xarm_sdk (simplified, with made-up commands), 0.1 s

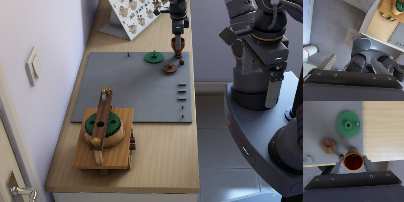R 191 -609 84, 0 0 -100, -29 -96 0, 58. L 267 218 493, 0 0 -100, 0 -100 0, 110. Base. Camera 653 864 1070, -17 -74 -65, -97 25 -4
right.set_servo_cartesian([191.0, -609.3, 84.5, -179.8, 0.3, -17.1])
right.set_gripper_position(444)
left.set_servo_cartesian([267.2, 218.1, 493.3, -179.9, 0.1, 0.0])
left.set_gripper_position(850)
base.move(0.0, 0.0, 0.0)

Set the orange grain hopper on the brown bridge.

right.set_servo_cartesian([208.4, -572.2, 112.3, -179.8, 0.3, -17.1])
right.set_gripper_position(407)
left.set_servo_cartesian([267.2, 218.4, 493.2, -180.0, 0.0, 0.0])
base.move(-0.1, -0.1, 0.0)
